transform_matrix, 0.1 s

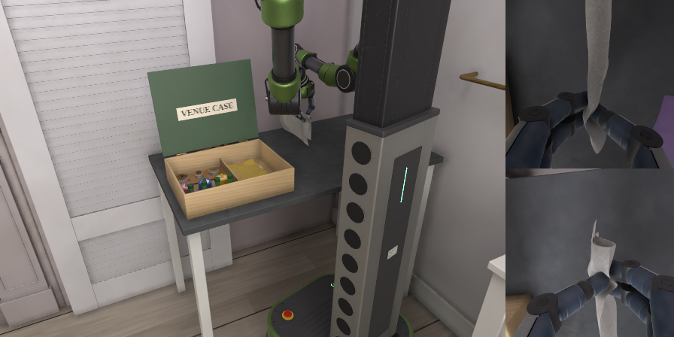R 578 -206 164, 1 0 -100, -22 -97 0, 0, tips 0 11 138, 12 21 145, -12 20 145. L 420 -187 163, 0 0 -100, -22 -97 0, 0, tips 0 5 146, 12 -5 147, -12 -5 148. Base. Camera -668 861 715, 72 -51 -46, -60 -80 -4
right matrix: 0.975 -0.223 0.008 0.578 -0.223 -0.975 -0.004 -0.206 0.008 0.002 -1.000 0.164; gripper: 0.000; thumb: 0.000 0.011 0.138; index: 0.012 0.021 0.145; middle: -0.012 0.020 0.145
left matrix: 0.975 -0.222 0.001 0.420 -0.222 -0.975 0.003 -0.187 0.000 -0.004 -1.000 0.163; gripper: 0.000; thumb: 0.000 0.005 0.146; index: 0.012 -0.005 0.147; middle: -0.012 -0.005 0.148
base: 0.000 0.000 0.000

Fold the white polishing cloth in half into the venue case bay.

right matrix: 0.975 -0.223 0.003 0.545 -0.223 -0.975 -0.002 -0.191 0.003 0.001 -1.000 0.179; thumb: 0.000 0.024 0.127; index: 0.012 0.002 0.138; middle: -0.012 0.001 0.138
left matrix: 0.975 -0.222 -0.003 0.387 -0.222 -0.975 0.006 -0.172 -0.005 -0.006 -1.000 0.178; thumb: 0.000 -0.027 0.124; index: 0.012 0.019 0.132; middle: -0.012 0.022 0.131
